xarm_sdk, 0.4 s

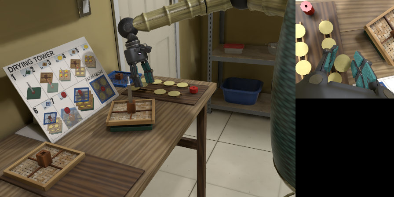R 792 -187 80, -33 7 -94, 24 97 -1, 49. Camera 1 714 560, 59 -69 -43, -78 -63 -7
arm.set_servo_cartesian([792.4, -187.3, 80.5, -179.4, -19.7, 166.1])
arm.set_gripper_position(372)

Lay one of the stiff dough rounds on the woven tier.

arm.set_servo_cartesian([769.4, -90.8, 107.8, -179.6, -19.7, 170.7])
arm.set_gripper_position(370)
